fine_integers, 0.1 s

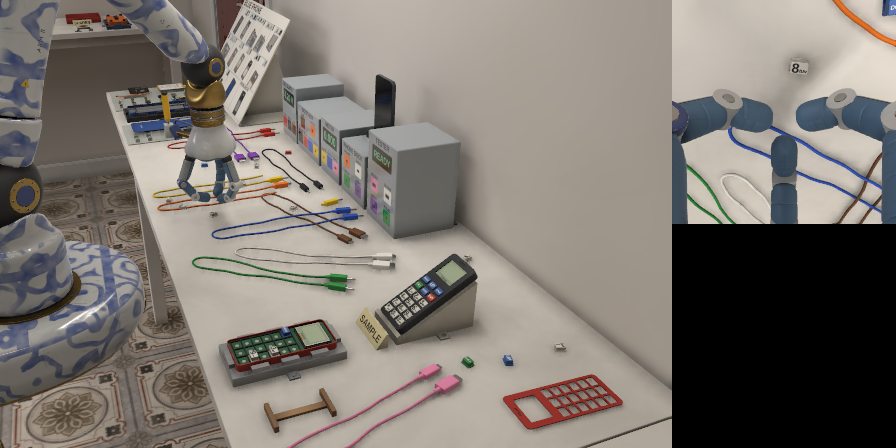R 387 197 45, 0 -1 -100, 100 5 0, 18, tips 0 -17 133, 15 9 133, -15 9 133. Base. Camera 188 -949 567, 32 83 -45, 93 -36 0
38684,19676,4460,21544,22740,-66,1821,0,-1671,13251,1515,862,13280,-1478,875,13313,0,0,0

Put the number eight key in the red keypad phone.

38669,21314,4035,21065,23228,61,1819,0,-1649,13254,1527,861,13274,-1499,919,13306,0,-1,0
